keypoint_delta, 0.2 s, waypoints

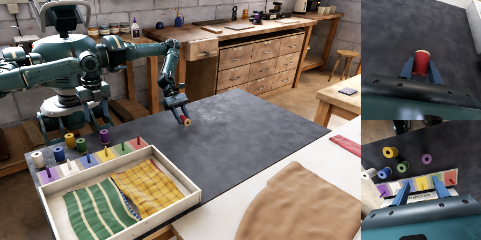R -307 495 886, -1 100 0, 80 0 59, 58. L 28 610 1062, 43 65 -62, -82 0 -57, 35. Base. Camera 651, 1 50 87, 100 -2 0

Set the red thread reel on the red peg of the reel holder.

R500500500 L500494500506500504494500496 B500500500
